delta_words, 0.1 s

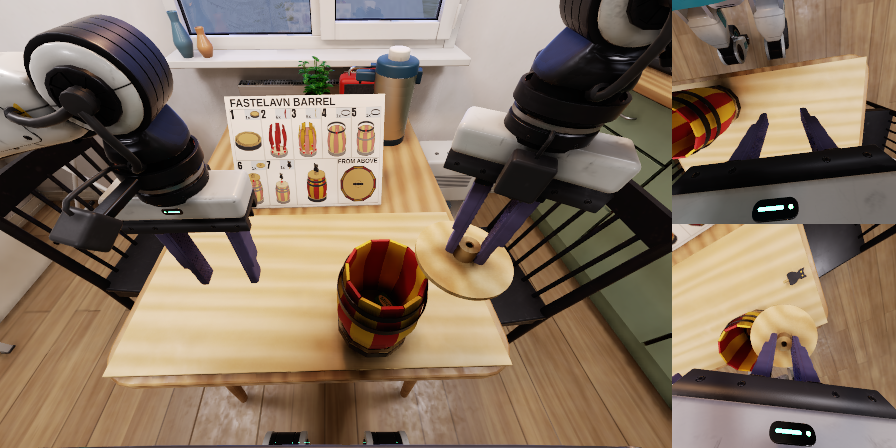R 177 274 199, 0 100 0, 86 -1 -51, 26. L -155 323 189, 0 100 0, -100 0 -3, 60. Base. Head 0 49. Camera 538, 0 75 66, 100 0 0

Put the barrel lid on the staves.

R left 41 down 3 near 1 cw 4 tipleft 1 close 26 L right 0 tipaway 0 B500500500 E499500
